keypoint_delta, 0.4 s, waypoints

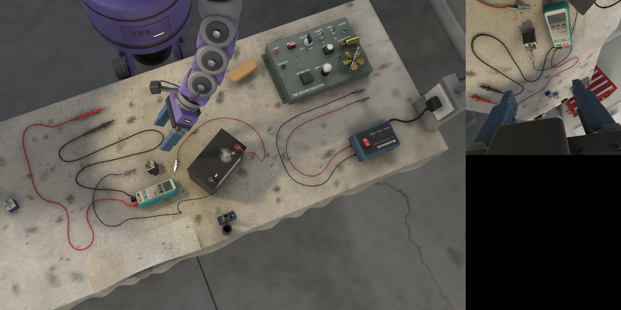R -131 1125 353, -51 74 -44, 25 -36 -90, 75. Camera 1303, 4 97 26, 100 -4 0

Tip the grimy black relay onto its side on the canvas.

R493570487510504496507508505
